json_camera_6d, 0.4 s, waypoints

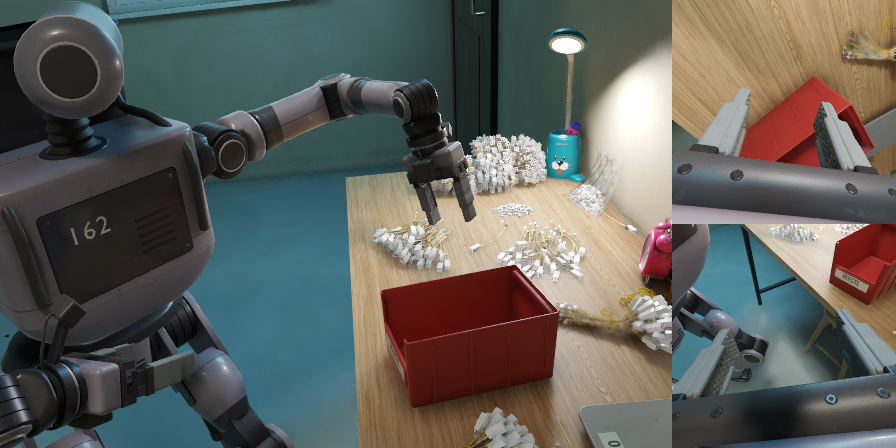R -225 167 781, 47 -5 88, 88 -1 -47, 94. L 202 -16 1124, 33 91 26, 74 -8 -67, 62. Camera 685, -10 -89 -44
{"right": {"position": [-0.225, 0.167, 0.781], "rotation": [-0.039, -0.998, -0.041, 0.880, -0.014, -0.474], "gripper": 0.094}, "left": {"position": [0.202, -0.016, 1.124], "rotation": [0.585, -0.414, 0.698, 0.739, -0.083, -0.668], "gripper": 0.062}}

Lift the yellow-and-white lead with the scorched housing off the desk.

{"right": {"position": [-0.225, 0.167, 0.781], "rotation": [-0.038, -0.998, -0.041, 0.880, -0.014, -0.474], "gripper": 0.094}, "left": {"position": [0.254, -0.016, 1.227], "rotation": [0.550, -0.737, 0.392, 0.658, 0.094, -0.747], "gripper": 0.062}}
